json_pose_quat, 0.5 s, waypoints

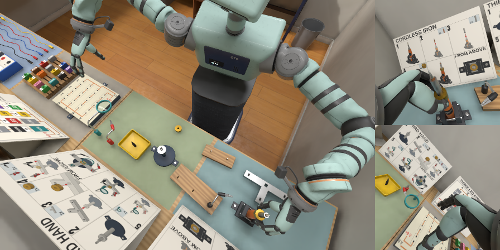R 443 -419 238, 0 0 -100, 98 -21 0, 81, tips 13 -10 103, 18 89 104, 3 90 105. L 649 285 133, 9 -41 -91, -98 -21 0, 22, tips 14 -22 104, 20 -56 105, 6 -56 105. Base. Camera 719 95 694, -40 -20 -90, -42 91 -2
{"right": {"position": [0.443, -0.419, 0.238], "rotation": [0.001, -0.776, -0.630, 0.000], "gripper": 0.081, "thumb": [0.013, -0.010, 0.103], "index": [0.018, 0.089, 0.104], "middle": [0.003, 0.090, 0.105]}, "left": {"position": [0.649, 0.285, 0.133], "rotation": [0.135, 0.759, -0.613, 0.169], "gripper": 0.022, "thumb": [0.014, -0.022, 0.104], "index": [0.020, -0.056, 0.105], "middle": [0.006, -0.056, 0.105]}, "base": [0.000, 0.000, 0.000]}

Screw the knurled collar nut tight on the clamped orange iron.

{"right": {"position": [0.443, -0.420, 0.238], "rotation": [0.002, -0.775, -0.632, -0.001]}, "left": {"position": [0.649, 0.284, 0.133], "rotation": [0.140, 0.741, -0.637, 0.163], "gripper": 0.008, "thumb": [0.014, -0.023, 0.104], "index": [0.020, -0.055, 0.105], "middle": [0.006, -0.055, 0.105]}}
